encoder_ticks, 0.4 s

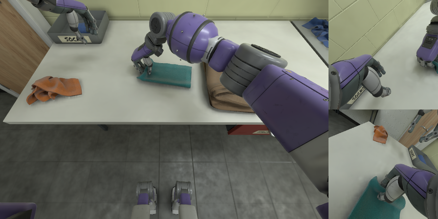R joints 98 4 -73 52 83 -62 -38, 588 89 818, -2 -10 -100, 19 98 -10, 13, tips 15 29 125, 21 56 126, 4 58 126, -13 53 122. L joints 132 56 -109 85 92 -46 9, 629 282 962, 0 0 -100, -94 34 0, 43, tips 15 -18 125, 21 -76 126, 4 -75 126, -12 -76 122. Torso joints 392. Base. Head 0 62. Camera 163 0 1252, 47 0 -88, 0 -100 0
3158,2091,1212,2644,2987,1340,1617,13,15,29,125,21,56,126,4,58,126,-13,53,122,3553,2685,809,3011,3098,1526,2155,43,15,-18,125,21,-76,126,4,-75,126,-12,-76,122,392,0,0,2048,2049,2754

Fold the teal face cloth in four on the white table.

3155,2100,1209,2655,2983,1339,1621,0,15,32,125,21,51,126,4,49,125,-13,46,122,3553,2685,809,3010,3098,1525,2155,43,15,-17,125,21,-76,126,4,-75,126,-12,-76,121,391,0,0,2048,2049,2754
